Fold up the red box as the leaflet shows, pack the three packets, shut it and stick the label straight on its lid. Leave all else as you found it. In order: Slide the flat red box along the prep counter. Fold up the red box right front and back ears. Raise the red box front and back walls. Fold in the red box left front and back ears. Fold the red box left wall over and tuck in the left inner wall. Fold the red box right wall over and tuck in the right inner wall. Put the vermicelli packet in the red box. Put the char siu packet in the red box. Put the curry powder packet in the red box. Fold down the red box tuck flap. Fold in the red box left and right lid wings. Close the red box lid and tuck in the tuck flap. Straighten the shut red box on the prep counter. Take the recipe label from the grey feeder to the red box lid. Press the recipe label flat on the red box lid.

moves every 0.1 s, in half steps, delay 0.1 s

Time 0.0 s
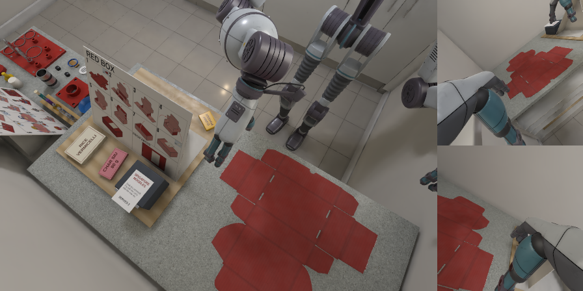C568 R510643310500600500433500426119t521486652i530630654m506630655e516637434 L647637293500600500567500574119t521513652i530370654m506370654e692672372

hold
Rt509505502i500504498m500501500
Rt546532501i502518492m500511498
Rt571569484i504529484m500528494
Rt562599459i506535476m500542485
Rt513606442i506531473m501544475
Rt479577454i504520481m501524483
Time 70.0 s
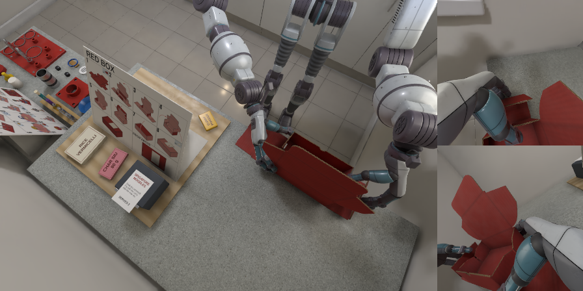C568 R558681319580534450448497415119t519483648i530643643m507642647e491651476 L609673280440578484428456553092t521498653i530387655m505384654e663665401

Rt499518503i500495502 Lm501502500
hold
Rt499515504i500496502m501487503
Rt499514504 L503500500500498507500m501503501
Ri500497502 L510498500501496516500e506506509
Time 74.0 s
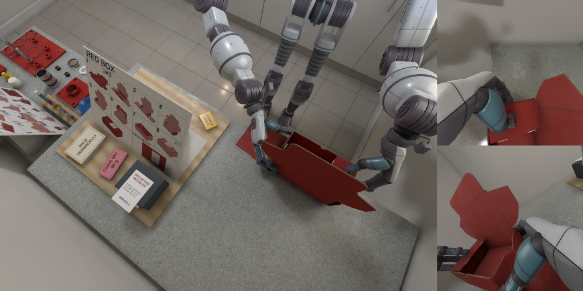C568 R558681319580534450448497415119t518481647i530642644m507641649e491652476 L602669289428568484434442548027t524455648i530415653m506400654e674665403

Rt499512504 L488506496499506484500t500496500i500513498m500512499
Rt499511503 L483506500498504486500t499502502i500509499m500508500e502490484
Ri501494503 L478510507494504484500t499501501i500508499
Rt498510503m500493502 L480520508489504478500t500499500
Rt498508502i501495502 L483528507485502470500t500495499i500510498m500505499
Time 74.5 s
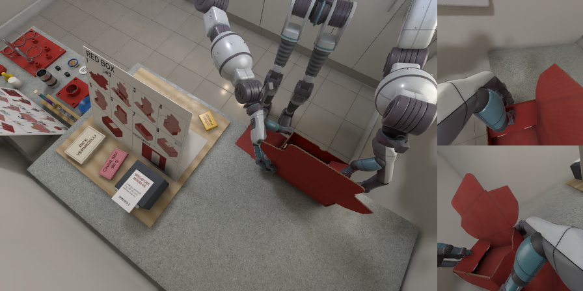C568 R557681320579534449447497416119t518481647i530643644m507641649e492652477 L599672289440578482427456552020t523455650i530419653m506410653e674663399

R508500499 L485532504483502469500i500511498m500504500
Rt498507502m500494501 L486536502483504469500t500495499m500504499
Rt499506502 L487542501486504471500t500494499i499510498m500504500
Rt498507502 L490538500488502472500t500492498i499512497e500498493
Rt498508502i500494503m500493502 L491532499492502477500t500492498i499513497m500504500e500496490
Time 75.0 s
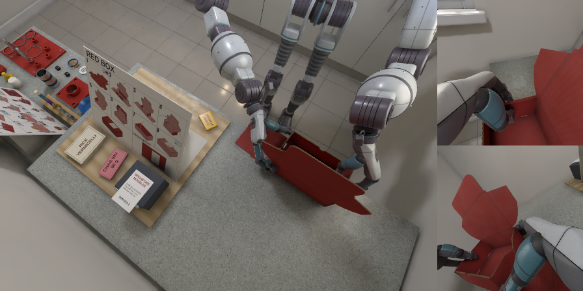C568 R557681320579534449447497416119t518480647i530643643m506641648e492652477 L599679288463588470420486558011t523451649i530422653m506417653e675662398

Rt498510503i500493503 L494528498494502481500t500492498i500514497m500504500
Ri500492504 L496524499498502486500t500492498i500514496m500504499
Rt498510503m500492502 L498522499498500489500t501490497i500514496m500504499
Ri501492504 L500518497501500491500t501489496i499515495m500503499
Rt498509502i501492503m500493502 L501520496503500492500t501487495i499515495m500503499
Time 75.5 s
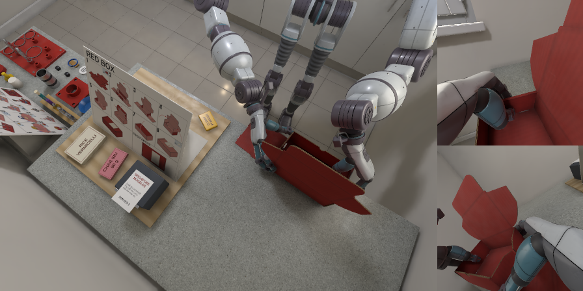C568 R557681320579534449447497416119t518481648i530643644m506641648e492652477 L599681288475591467419499558005t523449649i531426653m506422652e674661396

L505520493506502495500t501486494i499516495
Rt498507502i501493503 L506518492t501484494i499516495m500503500
L509518491506500499500t501483494i499516495
Rt497508502 L509516491504500498500
L509514491t502480492i499516494m500502499
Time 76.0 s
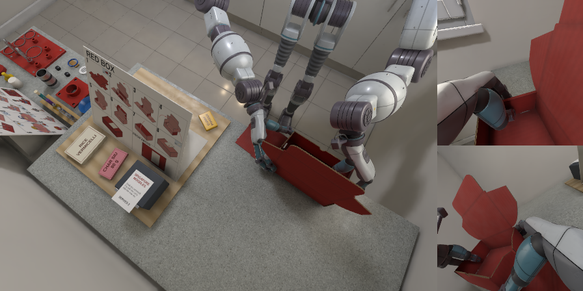C568 R558681320579534449446497416119t518480647i530642644m506641648e492653477 L600681287477592469419500559005t523452650i530428653m506425652e674660394

L510514490
L509510491t502477491i499516494
Rt497508502i500494502m500494501 L506508495t502477490i499517493
L505506496t503476490i500518493m500502499
L505504496t503475489
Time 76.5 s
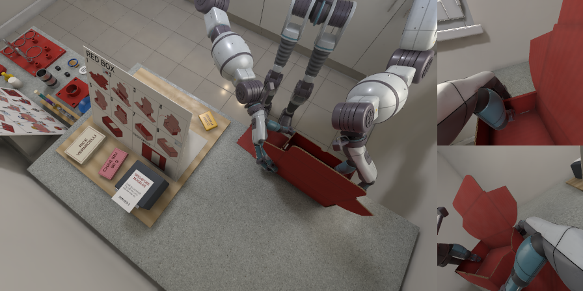C568 R558681319579534449447497415119t518480647i530642644m507641648e492653476 L601681286478592469419500559004t522451650i529428653m506425651e674660394

L505500496i500519492
L504498498t503471488i498522491m500505499
Rt498510503i500495502
Rm500496501 Lt504471487i499524490m500506498
Rt500510503 Lt504478491i501521492m501505498
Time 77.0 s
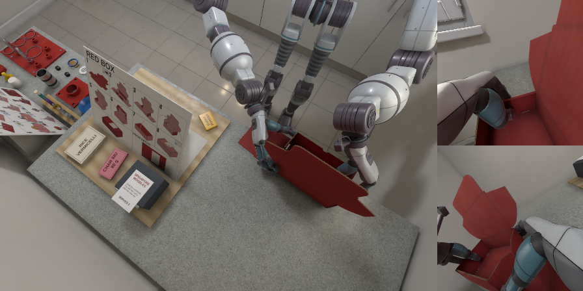C568 R559681319580534450448497414119t516480647i530639645m507639649e490651475 L601680286478593469419500558004t521450651i528427654m506425652e674660393

Rt501509503i500498501 Lt503482493i501518494m501503499
Rt502507503i500499501
Rt503502501i500503499m500498501 Lt503480492i500518493
Rt503501500i500504498 L499508502t504476489i500521491m500505498
Rm499500500 L499516502t504472487i499523489m500506497
